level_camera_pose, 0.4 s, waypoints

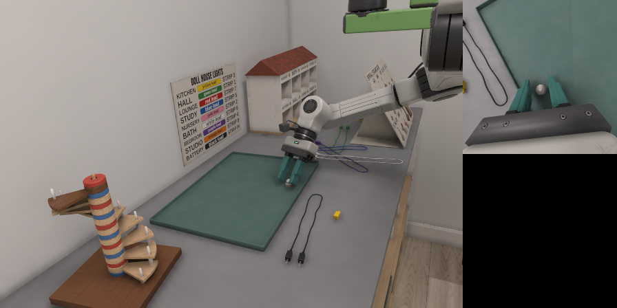R 126 473 926, -46 80 -39, -64 0 77, 36. Base. Camera 509, -4 38 92, 100 10 0
R532618481454580461436500577036 B500500500

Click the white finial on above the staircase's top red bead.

R532618481454580461436500577008
